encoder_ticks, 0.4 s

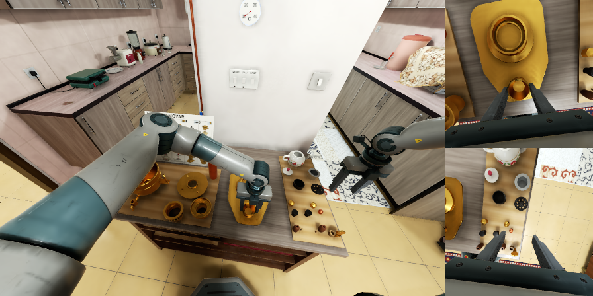R joints -34 125 -4 116 -76 41 -140, 451 -511 971, 0 0 -100, -17 -98 0, 73. L joints 85 -6 -114 98 -99 67 -84, 442 -139 848, 0 0 -100, -17 -98 0, 58. Torso joints 780. Camera 139 -7 1511, 73 -3 -68, -4 -100 0
1665,3475,1997,3372,1180,2512,455,73,3015,1985,745,3158,922,2809,1093,58,780

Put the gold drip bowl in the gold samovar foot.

1665,3475,1997,3372,1180,2512,455,73,3014,1985,745,3156,921,2809,1092,48,780
